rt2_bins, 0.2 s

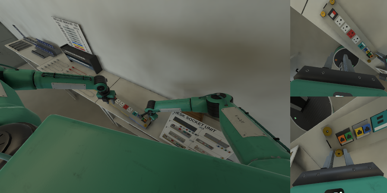R 451 52 56, 0 -1 -100, 59 81 0, 32. L 428 361 234, 0 -1 -100, 21 -98 0, 32. Base. Head 14 55. Camera 126 21 855, 55 14 -82, 24 -97 0

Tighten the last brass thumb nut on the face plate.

0 128 128 128 127 129 162 217 128 128 128 128 128 128 180 128 128 128 128 128
